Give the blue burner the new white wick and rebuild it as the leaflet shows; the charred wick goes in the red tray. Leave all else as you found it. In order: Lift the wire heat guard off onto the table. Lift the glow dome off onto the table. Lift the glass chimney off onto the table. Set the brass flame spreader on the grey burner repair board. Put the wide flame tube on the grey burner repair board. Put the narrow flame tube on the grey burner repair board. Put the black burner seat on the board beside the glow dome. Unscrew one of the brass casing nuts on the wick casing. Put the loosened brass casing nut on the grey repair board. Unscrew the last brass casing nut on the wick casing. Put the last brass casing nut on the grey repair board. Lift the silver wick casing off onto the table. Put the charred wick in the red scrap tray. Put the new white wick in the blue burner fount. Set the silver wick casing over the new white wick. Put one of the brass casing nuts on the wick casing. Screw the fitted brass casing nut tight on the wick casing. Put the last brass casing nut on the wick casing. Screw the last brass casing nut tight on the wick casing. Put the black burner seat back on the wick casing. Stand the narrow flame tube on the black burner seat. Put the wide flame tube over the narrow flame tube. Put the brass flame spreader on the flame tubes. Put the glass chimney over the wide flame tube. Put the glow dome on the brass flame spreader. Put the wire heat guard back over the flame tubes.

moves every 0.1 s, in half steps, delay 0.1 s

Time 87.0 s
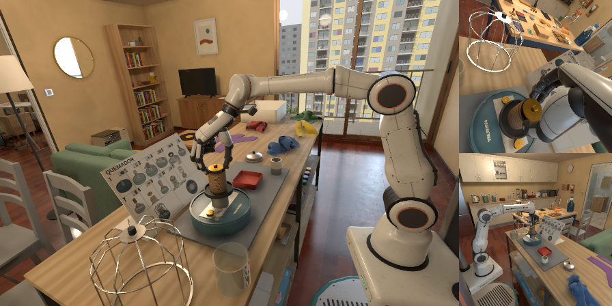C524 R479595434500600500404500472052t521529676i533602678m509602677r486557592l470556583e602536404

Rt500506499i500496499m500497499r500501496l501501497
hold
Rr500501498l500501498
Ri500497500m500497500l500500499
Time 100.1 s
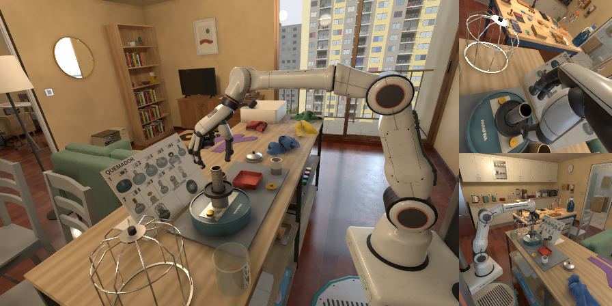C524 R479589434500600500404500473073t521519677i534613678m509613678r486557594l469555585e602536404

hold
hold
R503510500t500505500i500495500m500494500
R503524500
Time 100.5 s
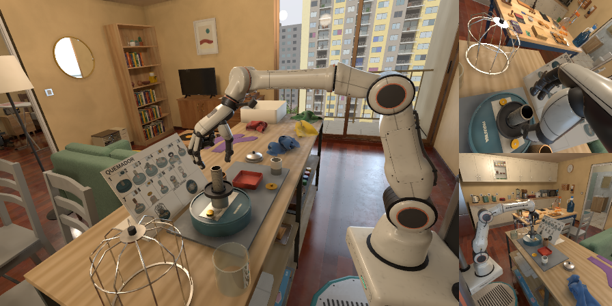C524 R479590434500600500404500473070t521520677i534612678m509612678r486557594l469555585e602536404

R503536500t500505500i500495500m500494500
R504540498t500504500i500495500m500494500
R503534500t500504500i500495500m500494500
R501524499t500504500i500495500m500494500
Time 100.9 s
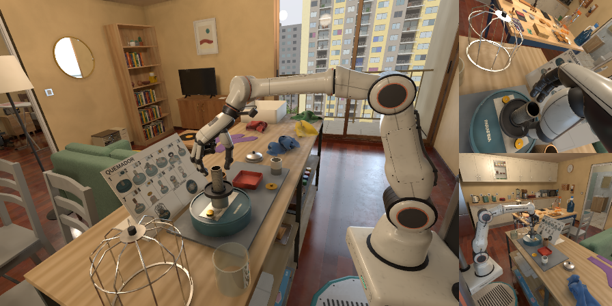C524 R479598434500600500404500473056t521526677i534605678m509603678r486557594l469555585e603536404

R503514500t500504500i500495500m500494500
Rt500504500i500496500m500494500
R503498500t500504500i500496500m500494500
Rt500505500i500496500m500494500
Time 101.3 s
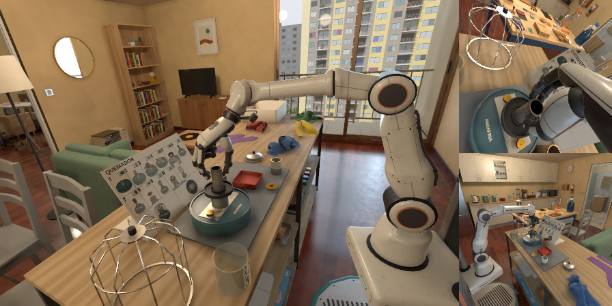C524 R479600434500600500404500473044t521531677i534599678m509595678r486557594l469555585e603536404

Rt500505500i500496500m500494500
Rt500505500i500496500m500494500
Rt500505500i500496500m500499499
Rt500500499i500496500
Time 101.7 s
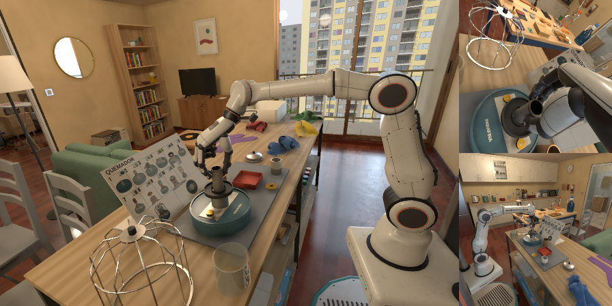C524 R479600434500600500404500473035t522535677i534594678m509591679r486557594l469555585e603536404

Ri500496500
Rt500502500i500501500
Rt500508499i499500499m500498499r500500499l501501499
Rt501512498i499497499m500496499r500500496l501501496
Rt501512498i499495499m499494499
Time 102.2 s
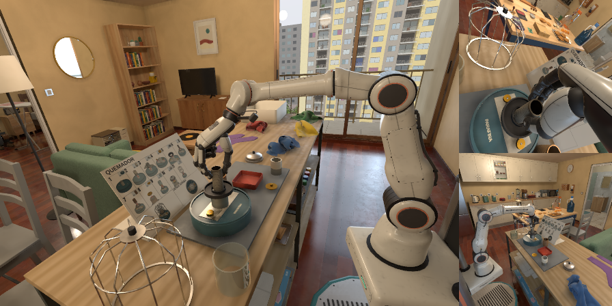C524 R479600434500600500404500473034t522537676i534593678m509591678r486557593l470556584e603536404

Ri499494499m499494498r500500496l501501496
R503494500r500500496l501501496
R503480500t500511498r500500496
R503462497t500512497r500501496l500501497
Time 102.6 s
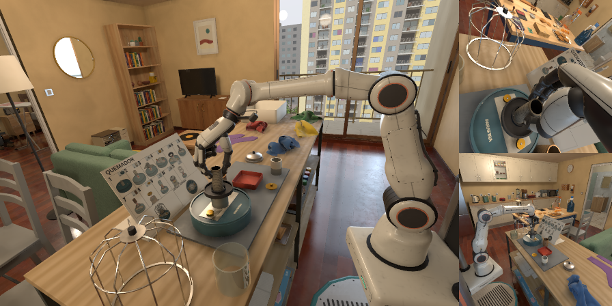C524 R479599434500600500404500473032t522538677i533592678m508590678r486557587l470557578e603536403

R506454487r500501496l500501497
R513460471m500494498r500501496l500501497
R521482441r500501496l500501497
R531504415
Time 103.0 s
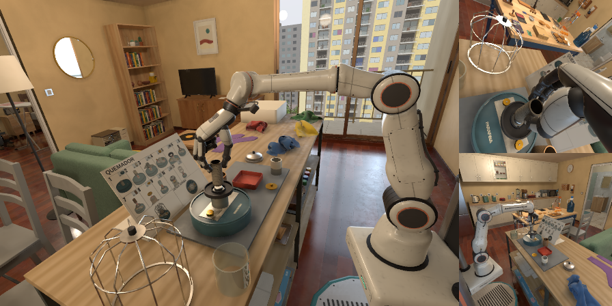C524 R481591429499600500404499473032t521538676i533592678m508591678r486558582l470558575e607534401

R535528405r499502498l500501498
R535544408
R531564418
R528578428r500502499
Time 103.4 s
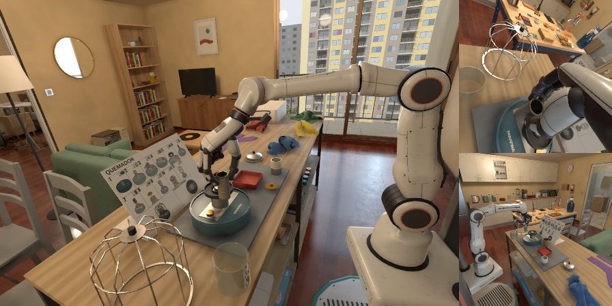C524 R487599409500600500404500473032t521538676i533592678m508591678r486560580l469560572e618532394

R522590439
R521592447
R518592459
R511584473
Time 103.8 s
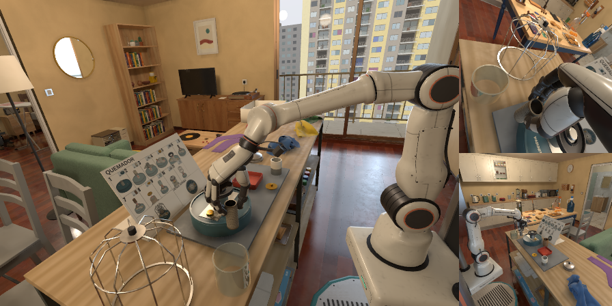C524 R492619396500600500404500473032t521538676i533592678m508591678r486561579l469560572e621532393

R505566488500498500500
R503542497
R501518501
R501504501
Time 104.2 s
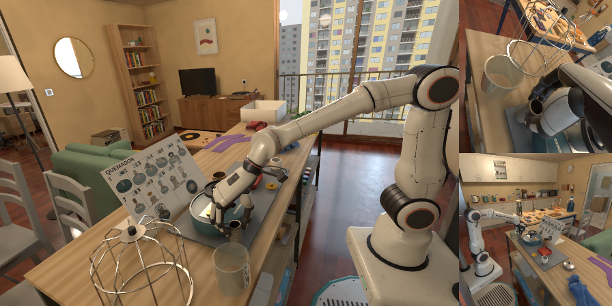C524 R493631394500600501404500472032t521538676i533592678m508591678r486561579l469560572e619532393

hold
hold
R503500500t500506499i500497499m500497499
R503498500t501500500i500501500m500499500
R503498500t500499500m500501500
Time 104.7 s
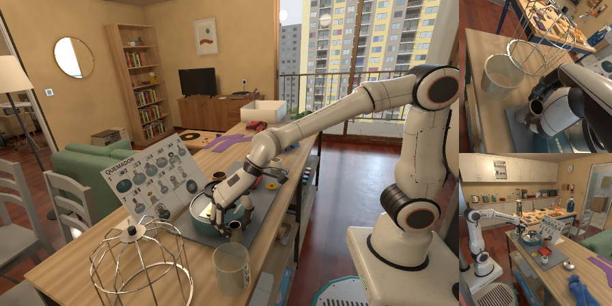C524 R493631393500600500404500472033t521537677i534592678m508591678r486561579l469560572e619532393

Rt500499500i500502500m500502500
Rt500498500i500502500m500503500
R501496501t500498500i500503500m500503500
R501492501t500492500i500509500m500510500r500498505l501498504
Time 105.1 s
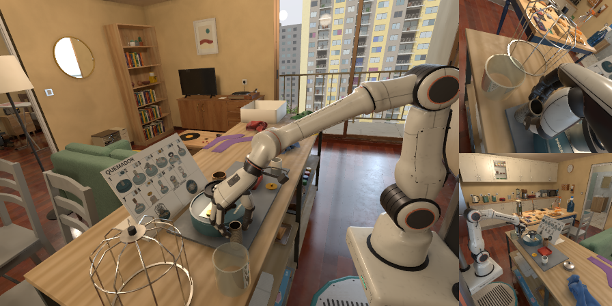C524 R493631393500600500404500472038t521535677i533595678m509594678r486561579l469560572e619532393

R500484500t500488500i500514500m500515500l500498504
R500476500t500484500i500516500m500518500r500498509l501497508
R503470500t500483500i500517500m500517500r500498507l500499505
R501464501t500483500i500517500m500516500r500500505l500500504
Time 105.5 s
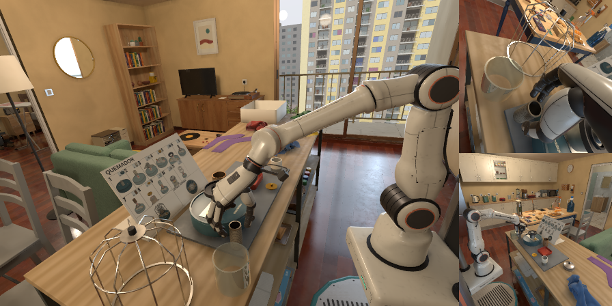C524 R493627393500600500404500472071t521520677i533612678m509612678r486558588l469556579e621532393

R501460501t500483500i500517500m500516500r500500503l501500502
R500462503t500483500i500516500m500517500r500500503l501500502
R500466506t500485500i500514500m500515500l501500502
R497472516t500492500r500499502l500500502
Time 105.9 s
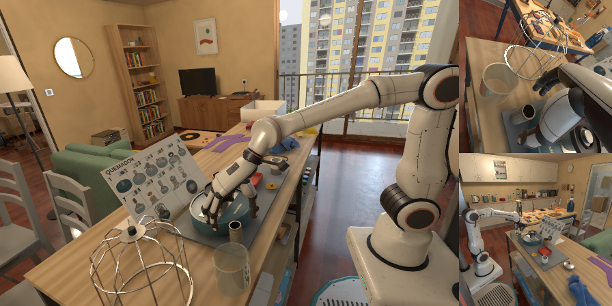C524 R493619394500600500404500472117t521496677i534635678m509635678r486558592l470556582e623532393

R490474526l500499502
R488476537
R487478545
R485480549
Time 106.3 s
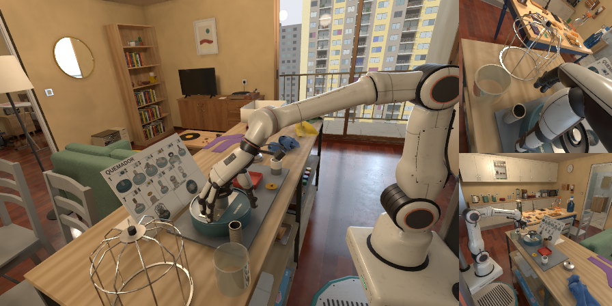C524 R491614400500600500404500472128t521491677i534641678m509641678r486557594l469555585e620532394

R483484552
R483486552
R483488552
R484488553
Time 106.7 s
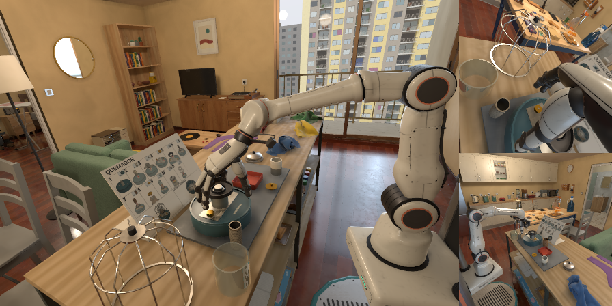C524 R487611411500600500404500472128t521491677i534641678m509641678r486557594l469555585e614533396

R483492555
R484494553
R483494552
R485496549
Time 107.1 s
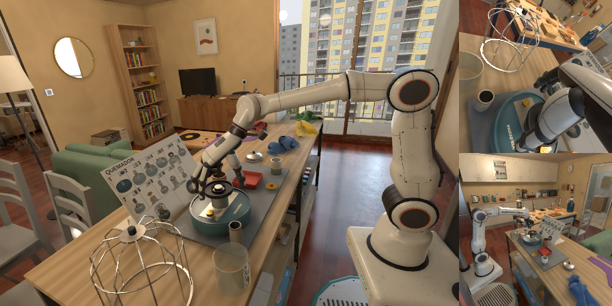C524 R483609422500600500404500472128t521491677i534641678m509641678r486557594l469555585e608534400

R487498545
R491500537
R491500527
R495498520
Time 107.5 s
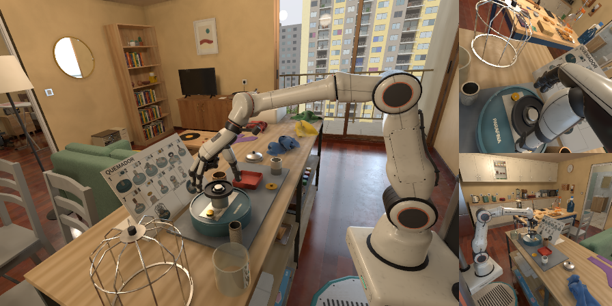C524 R480609432500600500404500472128t521491677i534641678m509641678r486557594l469555585e603535403

R496498513
R500498506
R501498501
hold
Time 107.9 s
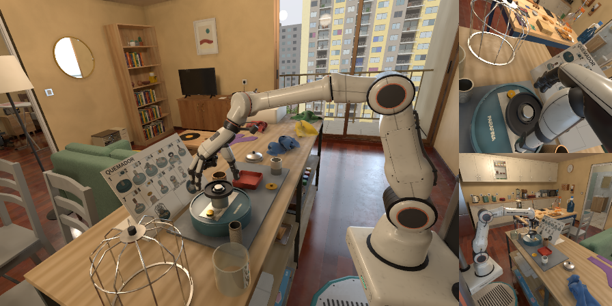C524 R479609434500600500404500472128t521491677i534641678m509641678r486557594l469555585e602536404

hold
R501506501t501504500i500495500m500496500
R501514501
R501524501t500503500i500496500m500496500
R500528500t500503500i500495500m500496500
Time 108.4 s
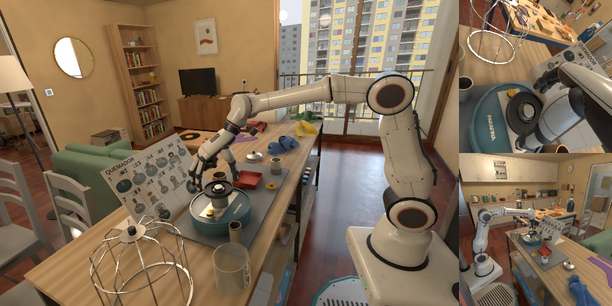C524 R479612434500600500404500472119t521495677i533635678m509637678r486557594l469555585e602536404

R501524501t500504500m500496500
R503516500i500495500m500495500
R503506500499502501500t500503500i500495500m500495500
Rt500503500i500495500m500495500
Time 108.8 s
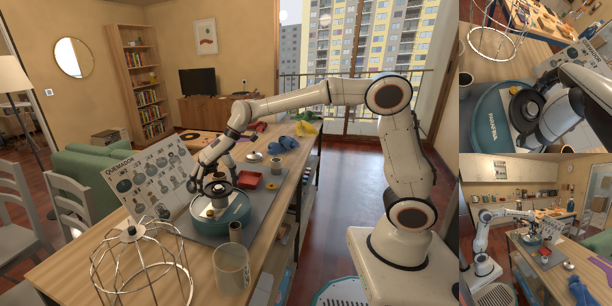C524 R479617434500600500404500472109t521499677i533629678m509631678r486557594l469555585e601536404

R503498500500500500500t500499500i501500500m500495500
Ri500501500m500495500
Rt500502500i500499500m501500500
Rt500509501i499496501m500499500r500501498l501500498
Rt500513501i499494500m500497499r500500496l501501496
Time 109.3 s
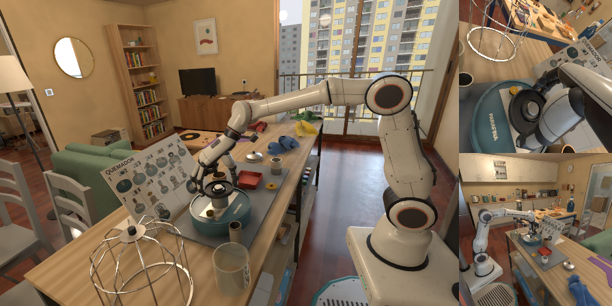C524 R479617434500600500404500472107t521500677i534628678m509628678r486557593l470555584e601536404

Rt500513501i500493500m500494499r500500496
R500494500r500500496l501501496
R500480500t501512501r500500496l501501497
R503462500r500500496l501501497
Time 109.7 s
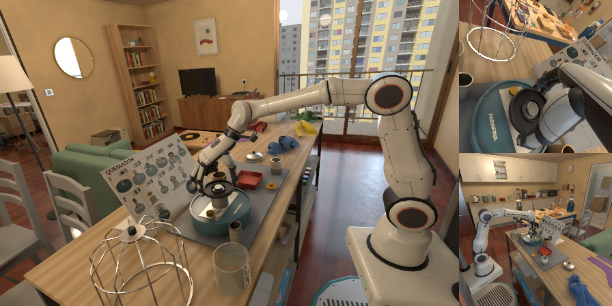C524 R479615434500600500404500472105t521501677i534627678m509627678r486557588l470557579e601536404

R503444503r499501496l500501497
R506438511500502500500r499501496l500501497
R512454535500506500500r500501496l500501497
R519478560500510500500
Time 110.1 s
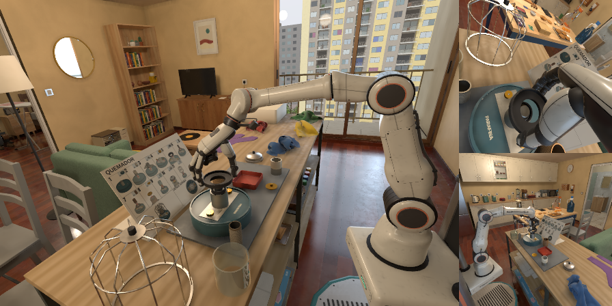C524 R479605436500600500404500474105t522501677i534627678m509627678r486558583l470558575e602536404

R526496585500512500500r500501497l500501498
R530504598500514500500
R531514603500516500500r499502498
R529524602500516500500
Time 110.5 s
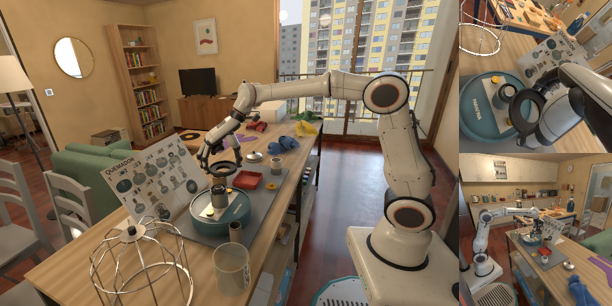C524 R486605458499600499401499485105t522501677i534627678m509627678r486559580l469559573e602537409

R529530599501516499500
R532532599501516499500
R532530599503516500500
R529530599503516500500
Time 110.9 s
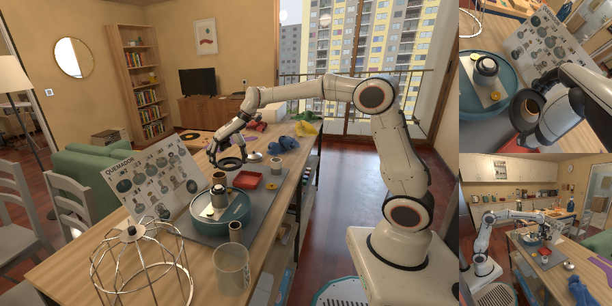C524 R492612480500600499400500497105t522501677i534627678m509627678r486560580l469560573e600539416

R529530599503514500500
R530532598503514500500
R530534598501516501500
R529536596501516501500
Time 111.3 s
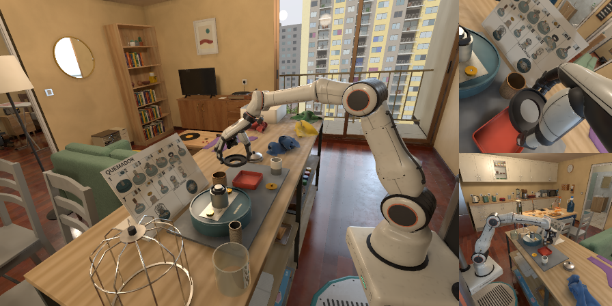C524 R498620501500600499400500508105t522501677i534627678m509627678r486560580l469560573e598543426

R529536596503516500500
R529536596503516500500
R527538592503514500500
R526544585503514500500
